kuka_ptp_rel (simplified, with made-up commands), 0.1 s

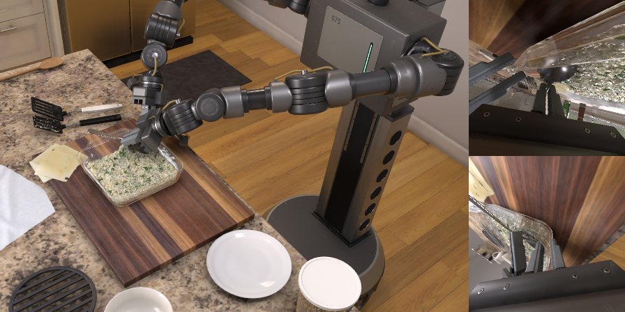R joints 105 32 -124 84 -27 11 39, 697 -183 979, 40 47 -79, -81 -23 -54, 14. L joints 89 -17 -120 28 -17 20 117, 767 -175 985, 46 -64 -61, 75 65 -12, 6. Torso joints 730. Camera 1305 861 1955, -50 -56 -66, -79 61 8

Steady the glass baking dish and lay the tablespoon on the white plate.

R: GRIP(9.1)
L: PTP_REL {A1 1.37, A2 0.62, A3 0.77, A4 1.16, A5 -1.00, A6 -0.10, A7 0.19}
L: GRIP(0.0)
